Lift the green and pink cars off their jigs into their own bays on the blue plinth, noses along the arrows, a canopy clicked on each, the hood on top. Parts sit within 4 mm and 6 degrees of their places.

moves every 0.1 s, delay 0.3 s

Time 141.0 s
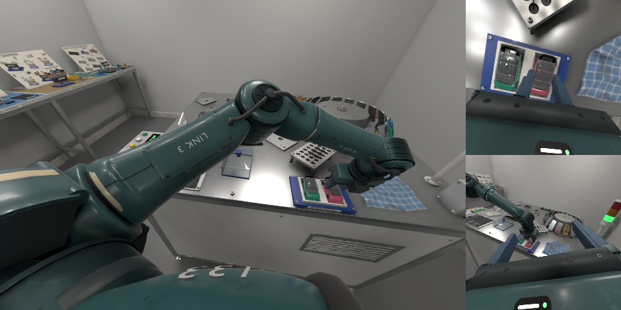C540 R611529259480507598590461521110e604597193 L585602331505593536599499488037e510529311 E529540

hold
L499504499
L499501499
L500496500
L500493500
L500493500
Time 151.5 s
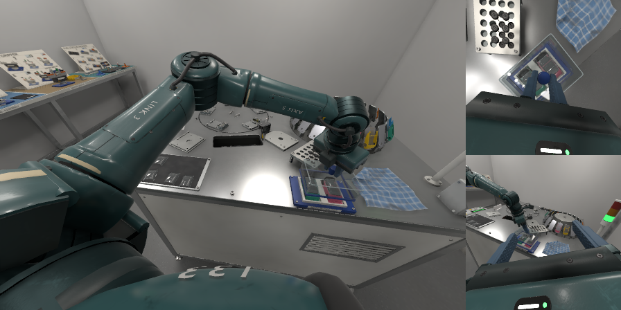C540 R611529259480507598590461521110e604597192 L576586331536591520547501412023e483522329 E529540

L500510500
L500509500
L500505500
hold
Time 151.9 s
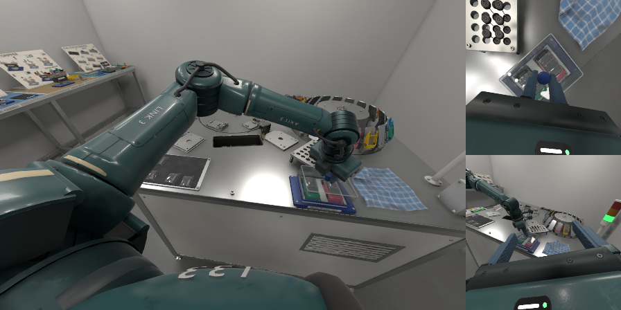C540 R611529259480507598590461521110e604597192 L576593331536591520547501412023e484525330 E529540

hold
L499501500500500500527
hold
L500501500
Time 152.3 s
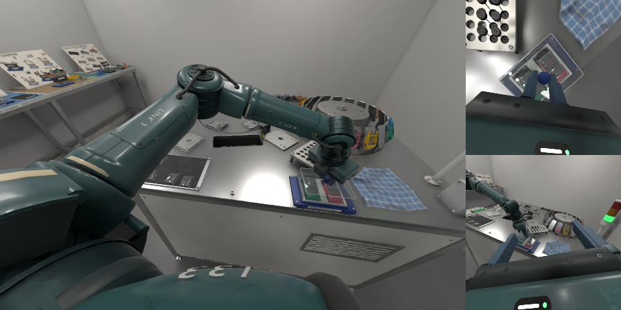C540 R611529259480507598590461521110e604597192 L576594331536591520547500412023e484526330 E529540

hold
hold
hold
L500498500
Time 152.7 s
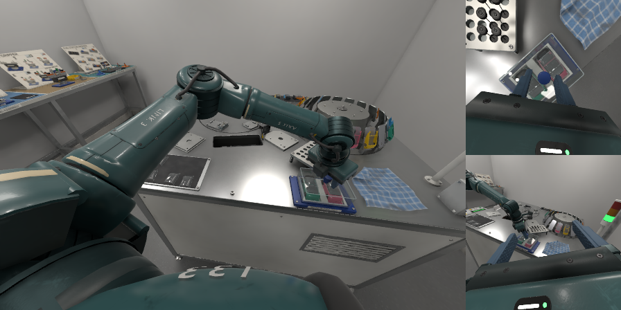C540 R611529259480507598590461521110e604597192 L576595331536591520547500412050e484526330 E529540

L499486500
L498472499
L496458498e493475497
L493451496
L492451495
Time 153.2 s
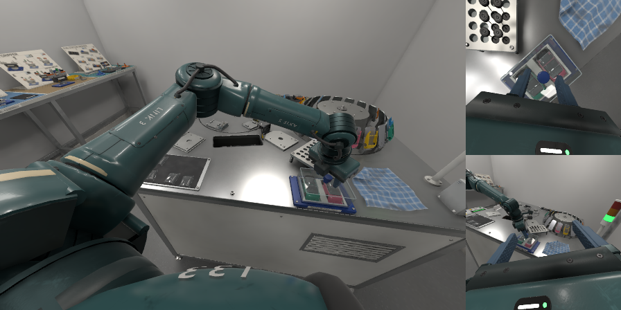C540 R611529259480507598590461521110e604597192 L575589331536591520547500412050e482523330 E529540

L492458496
L494470497
L496481498
L498490499
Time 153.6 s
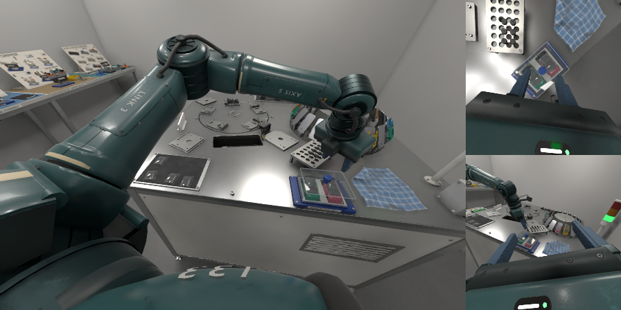C540 R611529259480507598590461521110e604597192 L572570330536591520547500412050e478513328 E529540

hold
hold
hold
hold
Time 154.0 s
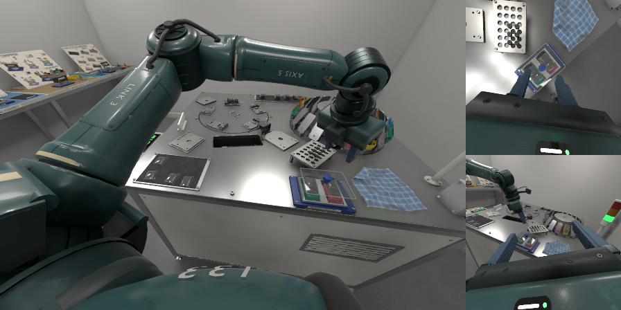C540 R611529259480507598590461521110e604597192 L571565329536591520547501412050e477511328 E529540

hold
hold
hold
hold
